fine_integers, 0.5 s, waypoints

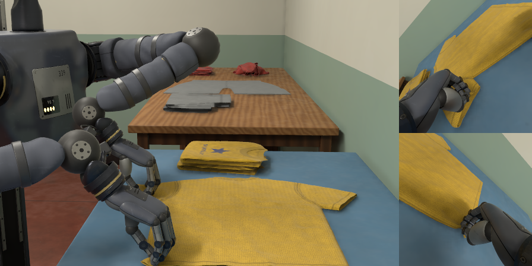R 506 -217 15, 4 2 -100, 91 42 5, 0, tips 17 49 119, 21 59 125, 4 55 123, -12 57 122, -28 59 110. L 330 27 15, 4 2 -100, -91 -42 -5, 0, tips 17 -49 119, 21 -59 125, 4 -57 123, -12 -57 122, -27 -59 109. Base. Camera 962 -949 438, -43 87 -23, 90 44 0
50594,-21716,1489,16788,26246,678,0,1747,4948,11854,2113,5912,12462,389,5507,12264,-1213,5713,12177,-2764,5891,10960,32996,2672,1481,-26078,16730,-393,0,1656,-4916,11881,2094,-5912,12470,397,-5726,12325,-1213,-5736,12169,-2735,-5909,10922,0,0,0

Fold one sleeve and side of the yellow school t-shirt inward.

51010,-21526,1382,16792,26248,677,0,2003,7369,10395,1995,3574,11507,463,4690,12032,-1212,5238,12176,-2775,5440,10962,33360,2836,1387,-26084,16731,-383,0,2003,-7344,10411,1946,-3847,11609,471,-4683,11940,-1213,-5356,12172,-2774,-5562,10921,0,0,0
